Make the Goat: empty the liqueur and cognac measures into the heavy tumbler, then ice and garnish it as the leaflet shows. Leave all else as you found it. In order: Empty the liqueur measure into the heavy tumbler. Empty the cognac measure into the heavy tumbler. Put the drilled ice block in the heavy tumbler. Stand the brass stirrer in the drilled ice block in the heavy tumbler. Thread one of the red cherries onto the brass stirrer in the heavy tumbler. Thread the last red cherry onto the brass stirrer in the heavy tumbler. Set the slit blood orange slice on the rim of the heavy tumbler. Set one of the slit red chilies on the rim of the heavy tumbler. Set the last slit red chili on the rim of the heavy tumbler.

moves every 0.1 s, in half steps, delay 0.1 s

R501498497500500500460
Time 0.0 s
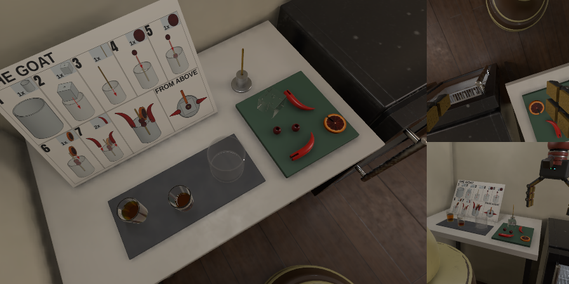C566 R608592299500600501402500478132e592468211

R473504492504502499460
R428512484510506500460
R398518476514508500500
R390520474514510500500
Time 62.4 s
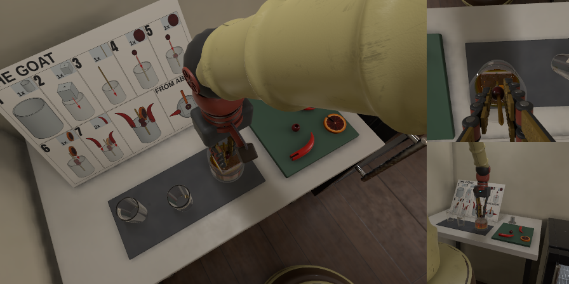C566 R498631303500600499413500451019e546496237

hold
hold
hold
hold
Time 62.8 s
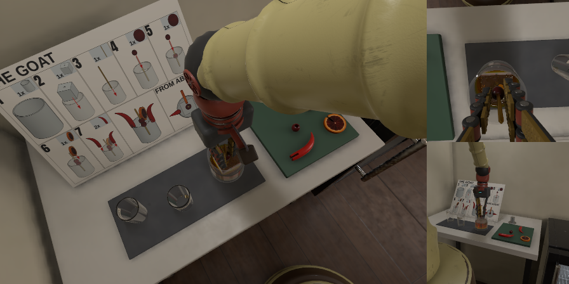C566 R497631303500600499413500451019e546496237

R502496499501500502507
hold
R503496498
hold
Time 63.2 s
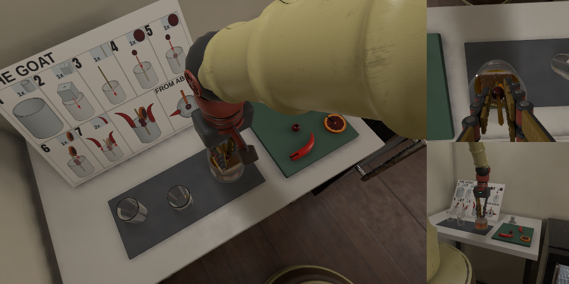C566 R497631303500600500413500451024e547496237

hold
hold
hold
hold
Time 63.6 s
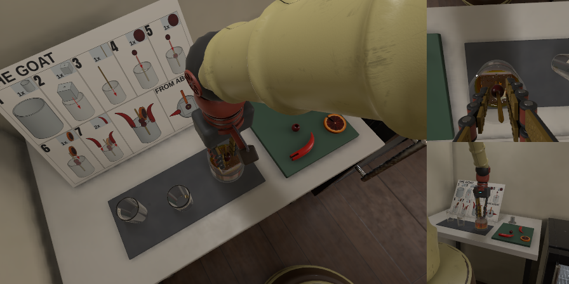C566 R497631303500600500413500451026e547496237

hold
hold
hold
R502454496
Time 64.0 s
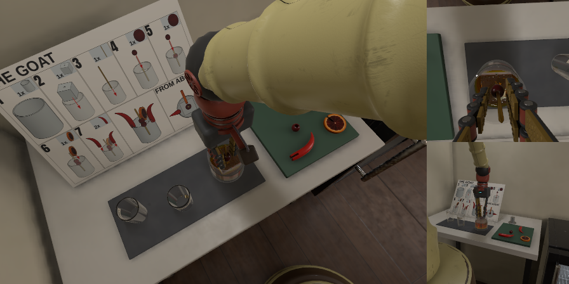C566 R497631303500600500413500451026e547496237

R503412493
R502388492
R507396493499500498511
R528418509
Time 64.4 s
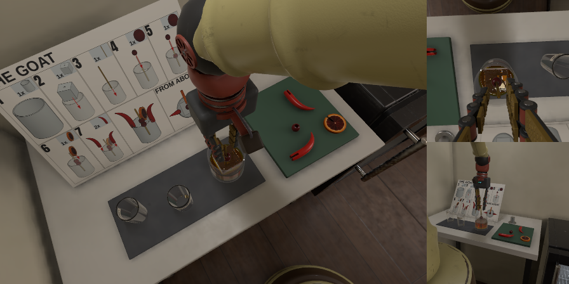C566 R498611301500600500413500451026e552487229

R554446528
R575486538
R581518543
R583540542
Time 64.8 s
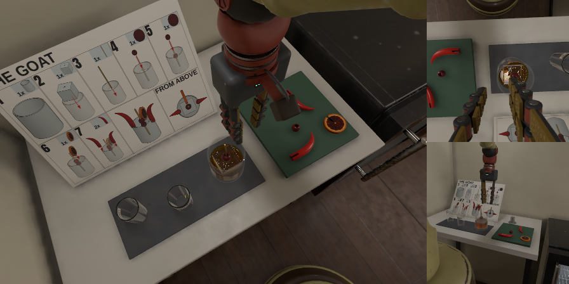C566 R512607309500600499413499451037e558485231

R579546543
R576550540
R574554536
R571560536
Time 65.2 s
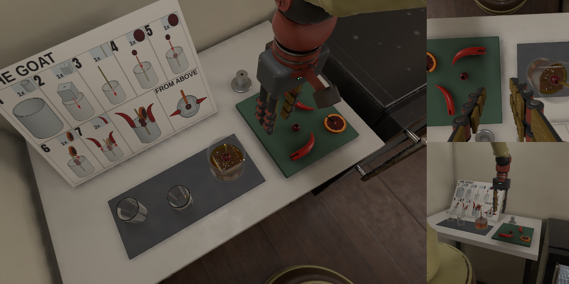C566 R528619318500600499413499451037e562490239

R567566534
R562572533
R555568530
R536542516503500501500
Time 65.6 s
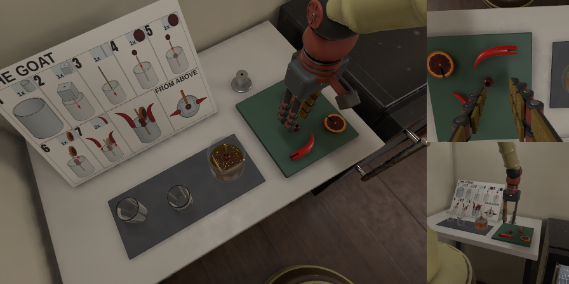C566 R541634326500600499413499451037e565498249

R512512504
hold
hold
R502518499
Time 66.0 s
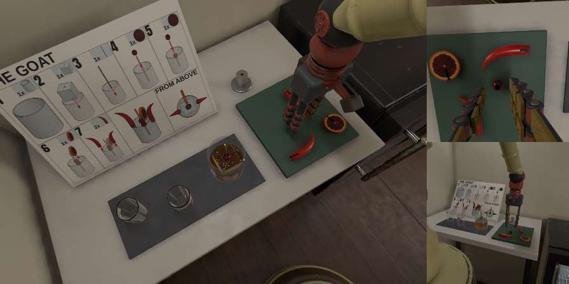C566 R542636326500600500413500451037e566498250

R503540501
R503548498
R502538499
R502520496
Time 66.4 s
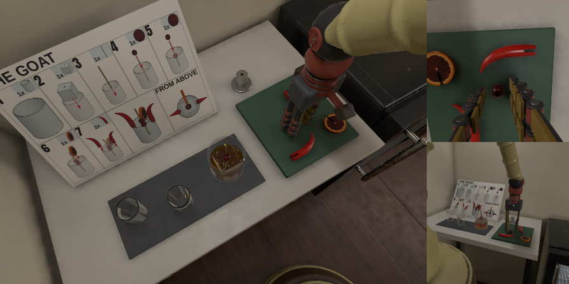C566 R542645327500600500413500451037e565504254

hold
hold
R502496499500500500480
hold
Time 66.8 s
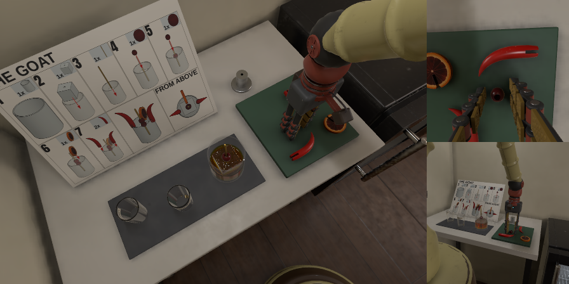C566 R542646326500600500413500451037e565504254

hold
hold
hold
hold
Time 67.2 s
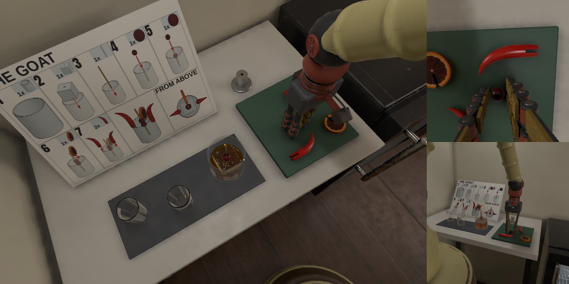C566 R542646327500600500413500451020e564504254

hold
hold
hold
hold
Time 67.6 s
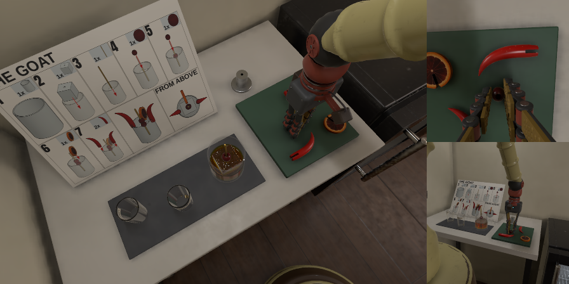C566 R542646327500600500413500451019e564504254

R497464495
R486432490
R464418479
R444428468
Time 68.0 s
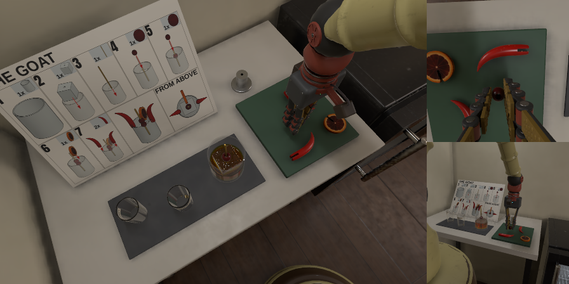C566 R538635325500600500413500451019e564498248

R433436464
R432438465
R433436464
R433434464
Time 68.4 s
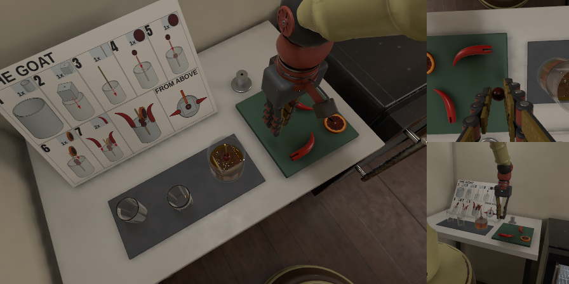C566 R525624318500600501413500451019e560492242

R433436464
R430438463500500500500
R430442463
R430448463
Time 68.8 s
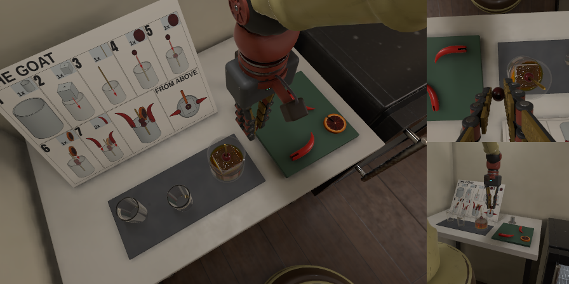C566 R508610309501600501413501451019e556486232

R436468467
R448490471
R470502482
hold
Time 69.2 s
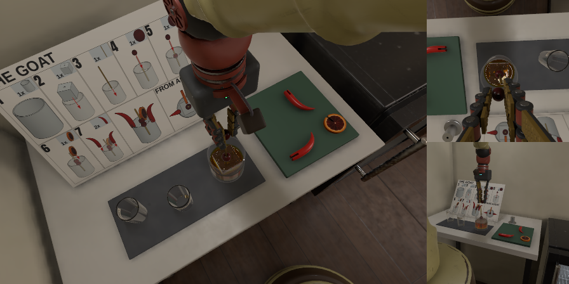C566 R497606303501600501413501451019e552485229

hold
hold
hold
hold
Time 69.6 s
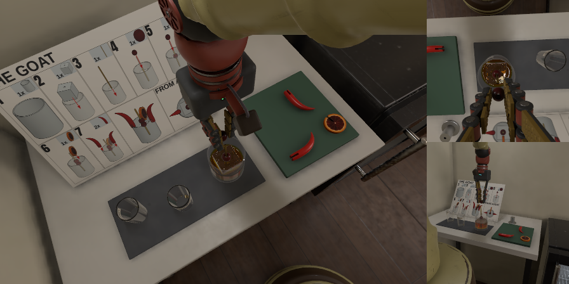C566 R497606303500600500413500451019e552485229

R506502488
R512508482
R511518485
R505526494
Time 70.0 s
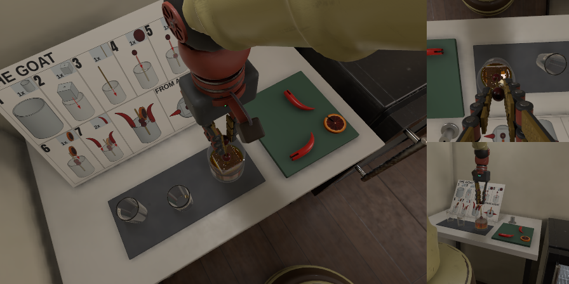C566 R498608301500600500413500451019e552485228

R501542502
R501554504
R503560505
R505556504
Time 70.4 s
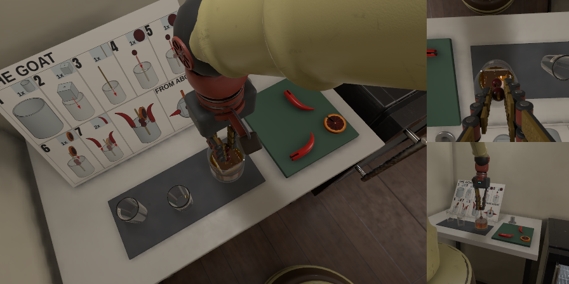C566 R498620302501600500413500451019e549490233

R504544502
R503526501
R503510498
R503500498
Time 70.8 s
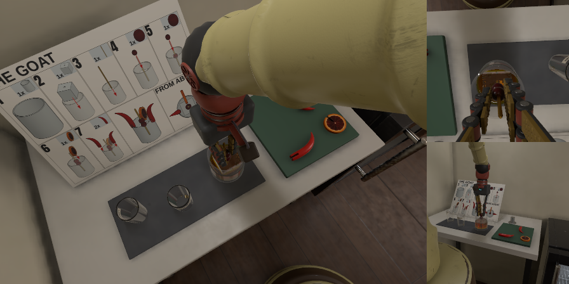C566 R498628302500600500413500451019e547493236

hold
hold
hold
hold
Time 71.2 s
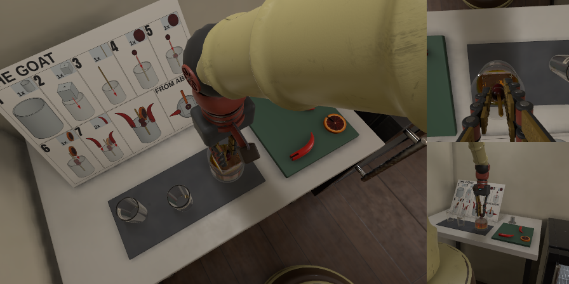C566 R498628302500600500413500451019e547493236

hold
hold
hold
hold
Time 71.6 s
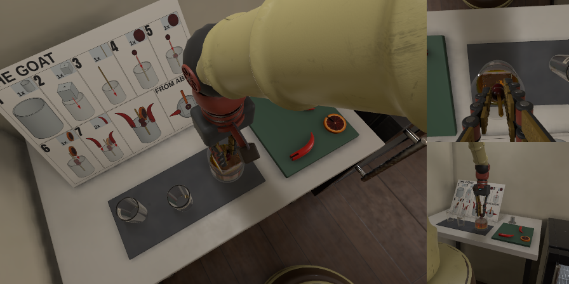C566 R498628302500600500413500451019e547493236

R502496499500500500510
hold
hold
hold
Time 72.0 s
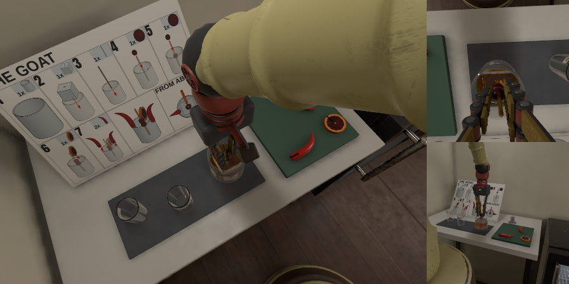C566 R498627302500600500413500451019e547493236

hold
hold
hold
hold
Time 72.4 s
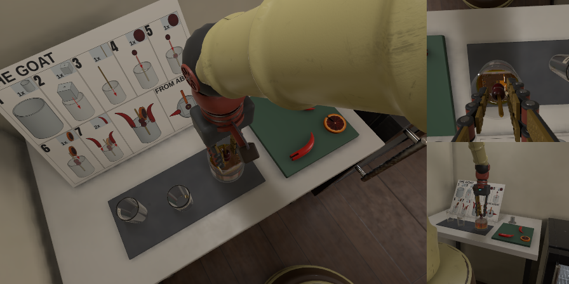C566 R498627302500600500413500451029e547493236

R502452496
R503408493500500500536
R505384494501502502500
R515396497500504500500
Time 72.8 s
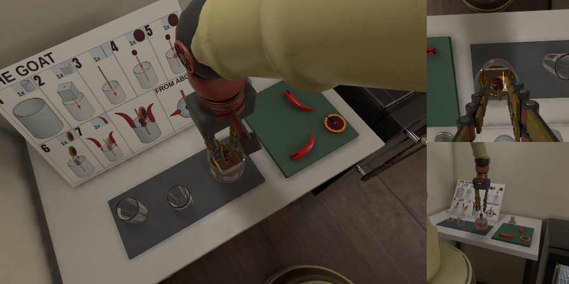C566 R498613301500600501413500451029e551487230

R546438514500510500500
R578488528497518499500
R594524534497522499500
R596536536500524500500
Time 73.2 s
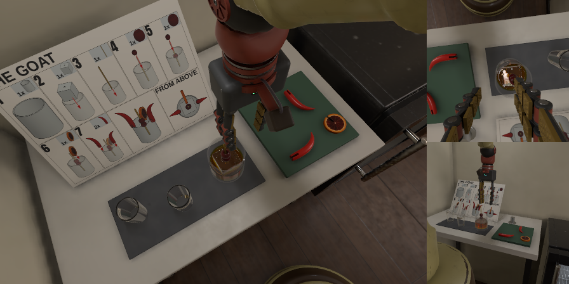C566 R512608307500600500408500461060e558484230

R595540531502524499500
R594542530502522499500
R592544531502522499500
R592544531500522500500
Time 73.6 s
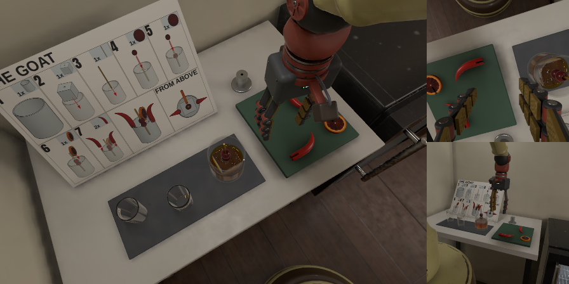C566 R531617314499600500403499478065e564487236

R592544534502522499500
R592544534502522499500
R592544531501522497500
R592544531502522499500
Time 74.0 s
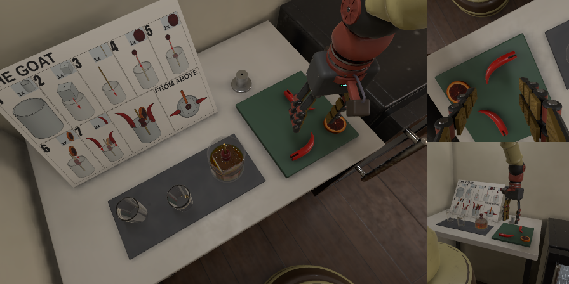C566 R551628322499600500400499494065e571491244

R592544531502522499500
R587540530502522499500
R554524518
R521508505502504499500
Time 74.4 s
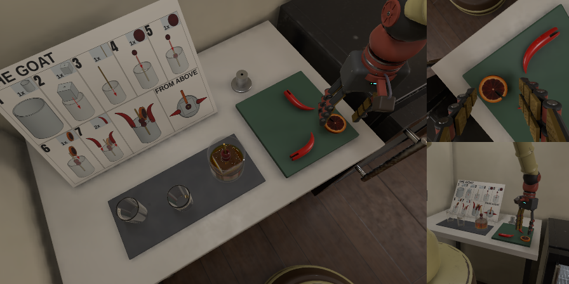C566 R567637328499600499400499508065e578497251

hold
R498494497
hold
hold
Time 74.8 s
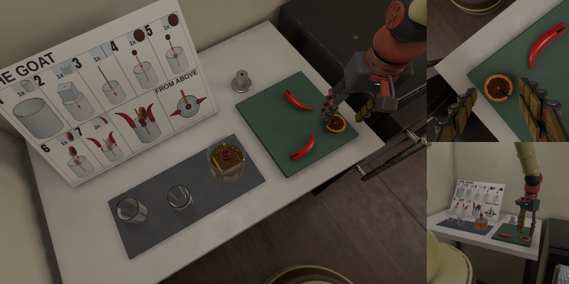C566 R567636328500600500400500508065e578497251

R500518500
R500538500500498500500
R502546499
R502538499
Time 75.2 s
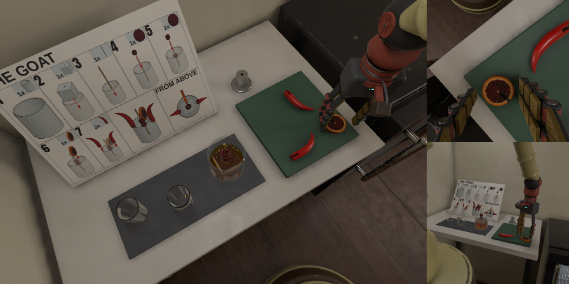C566 R567642328500600500400500508065e577499253

R502522496
hold
hold
R501496497500500500484
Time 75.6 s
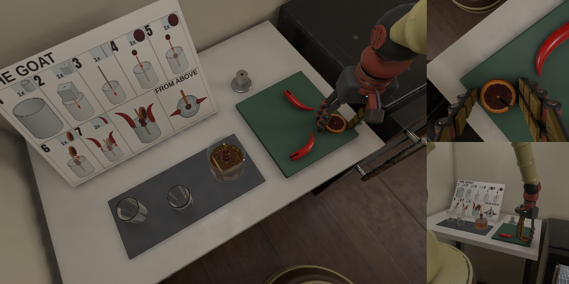C566 R567646328500600500400500507065e577502255

hold
hold
R502496499
hold
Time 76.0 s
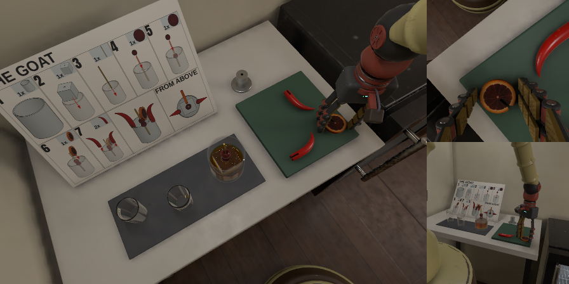C566 R567646328500600500400500507057e577502256

hold
hold
hold
hold
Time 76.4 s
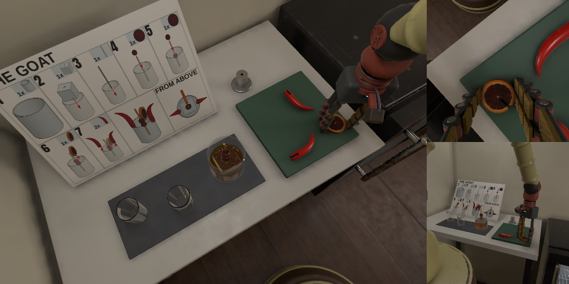C566 R567646328500600500400500507052e577502255

R502496499500500500496
hold
hold
hold
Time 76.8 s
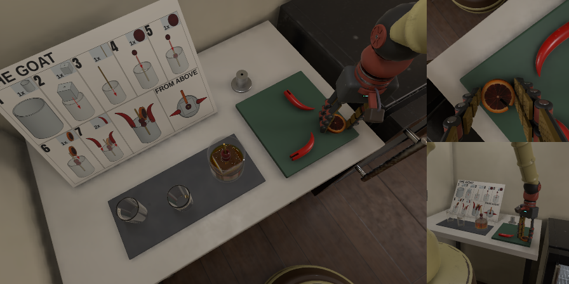C566 R567646328500600500400500507051e577502256

hold
hold
hold
R496472498496504501500
